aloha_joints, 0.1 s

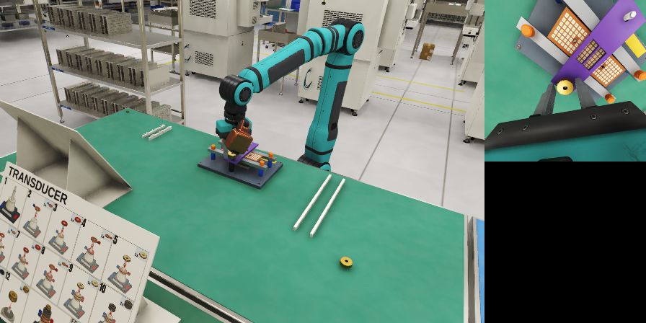R joints 40 -9 117 0 72 -72, 432 -316 888, 0 -1 -100, -53 85 -1, 39. Camera 1453 -149 1460, -86 -11 -50, -16 99 6
[0.703, -0.164, 2.040, -0.007, 1.257, -1.260, 0.35]

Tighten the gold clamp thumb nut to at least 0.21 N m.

[0.706, -0.163, 2.040, -0.001, 1.259, -1.954, 0.35]
